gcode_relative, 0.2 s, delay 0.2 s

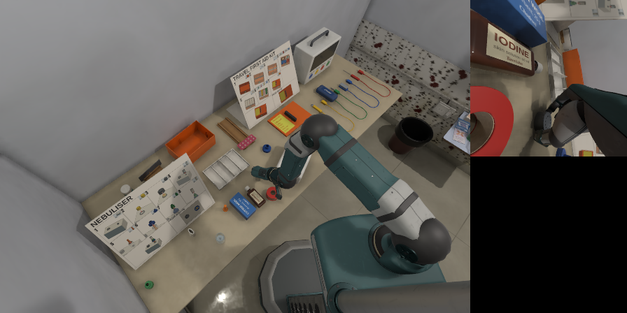R 492 276 816, 48 -19 -86, 37 93 0, 21, tips 15 20 125, 15 69 126, 7 43 75. Base. Camera -32 446 1904, 50 -4 -87, -8 -100 1

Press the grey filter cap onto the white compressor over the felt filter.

G91 G1 X0.0 Y0.2 Z9.9 A0.0 B0.0 C0.0 S3.6
M100 (thumb) 1.1 5.9 -1.4
M100 (index) 1.5 -5.7 -1.6
M100 (middle) 0.0 0.1 -1.2
